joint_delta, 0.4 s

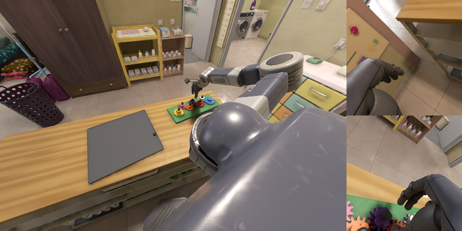R joints 93 102 -120 76 86 -31 37, 394 -664 910, 0 -1 -100, 72 -70 0, 32, tips 15 23 125, 24 70 125, 6 70 126, -10 41 65, -21 39 59. L joints 107 4 -62 126 12 -92 -10, 331 410 875, 0 0 -100, -87 -50 0, 96, tips 15 12 123, 21 -106 124, 4 -106 125, -13 -107 122, -28 -104 102. Torso joints 560. Base. Head -50 48. Camera 83 -61 1420, 43 -51 -74, -76 -65 0

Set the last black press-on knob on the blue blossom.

R477512524653332459695499t500501499i500499500m500500500r500499501l501500500 L502494500499497503495500 T502 B500500500
